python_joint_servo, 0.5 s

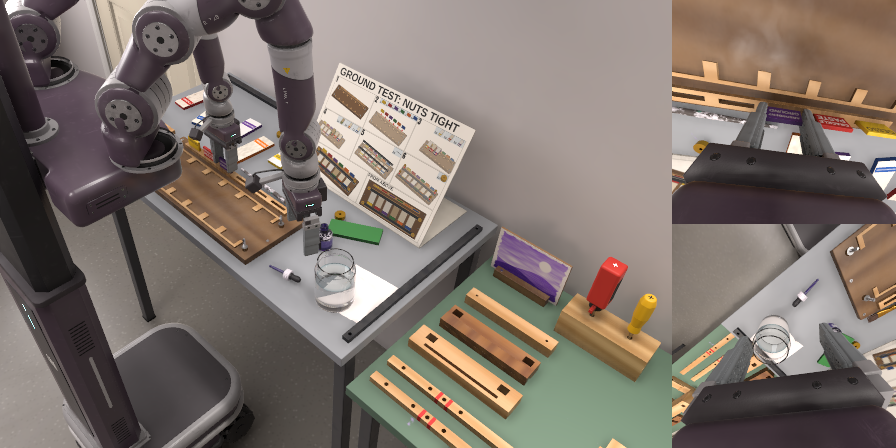R joints 51 32 17 127 4 4 -30, 239 -409 1004, 0 0 -100, 42 91 0, 94. L joints -27 49 38 85 2 9 25, 371 26 872, -2 0 -100, 1 100 0, 47. Torso joints 859. Base. Camera -353 -1056 1828, 54 50 -68, 70 -72 2
right.servo_j([0.891, 0.554, 0.301, 2.210, 0.066, 0.075, -0.519])
right.gripper.move(0.094)
left.servo_j([-0.476, 0.858, 0.667, 1.475, 0.036, 0.155, 0.433])
left.gripper.move(0.047)
torso.move(0.859)
base.move(0.000, 0.000, 0.000)

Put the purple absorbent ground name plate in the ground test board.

left.servo_j([-0.476, 0.845, 0.667, 1.486, 0.032, 0.159, 0.437])
left.gripper.move(0.062)
